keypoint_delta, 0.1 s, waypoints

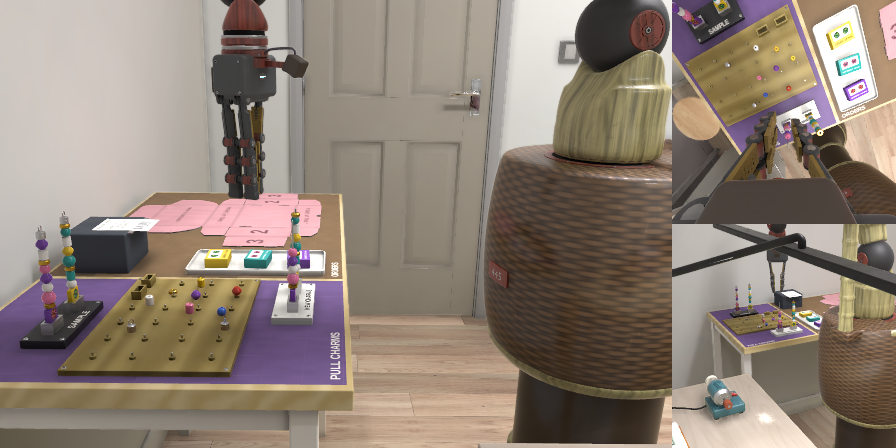R -123 176 838, 1 100 0, 39 0 92, 23. Base. Camera 368, 0 27 96, 100 -1 0

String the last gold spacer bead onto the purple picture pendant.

R465531512490501504508501494 B500500500
